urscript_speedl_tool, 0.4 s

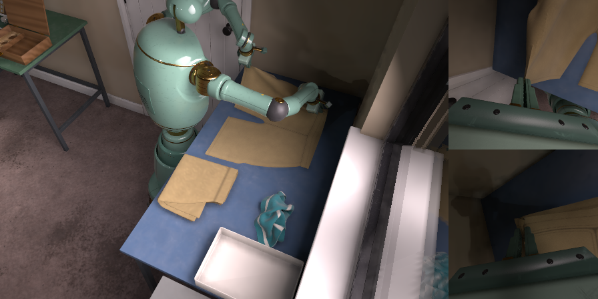R 483 1240 1277, 50 82 28, -36 50 -79, 8. L 123 1109 1463, 15 93 34, -38 37 -84, 3. Base. Camera 1338, 0 77 63, 100 0 0

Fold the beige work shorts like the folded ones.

speedl(in_tool([-0.002, -0.005, 0.001, 0.00, 0.00, 0.00]), a=5) # right
rq_move(245) # right
speedl(in_tool([0.000, -0.004, 0.001, 0.00, 0.00, 0.00]), a=5) # left
rq_move(243) # left
set_base([-0.002, -0.002, 0.001])
